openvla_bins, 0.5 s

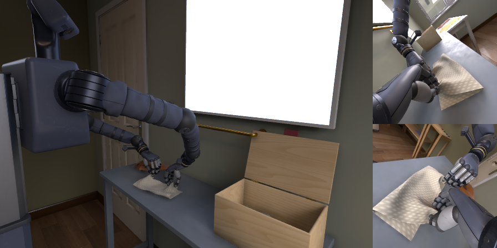R -72 320 1124, -4 98 17, -87 -11 48, 25, tips 16 32 121, 21 71 124, 4 74 124, -13 74 122, -28 76 109. L -188 278 1176, 19 98 -3, -74 16 66, 0, tips 16 -44 122, 21 -56 125, 4 -52 123, -13 -51 122, -28 -53 109. Camera 506, 1 -99 -15

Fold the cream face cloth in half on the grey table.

126 129 129 128 128 128 11 128 133 127 128 123 128 128 122 128 128 121 128 128 123 129 128 128 128 128 128 128 1 128 128 128 128 128 128 128 128 128 128 128 128 128 128 128
